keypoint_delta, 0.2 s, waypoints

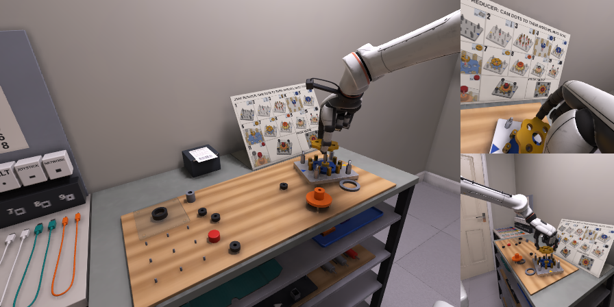R 288 328 756, -14 99 4, 23 -1 97, 52, tips 21 16 177, 21 116 178, 9 63 90, -14 60 80, -31 60 72. Base. Camera 1257, -3 42 91, 100 8 0

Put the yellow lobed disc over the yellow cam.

R509510502505500517499499487t502520498i501481498m500500500r500500501l501500500 B500500500
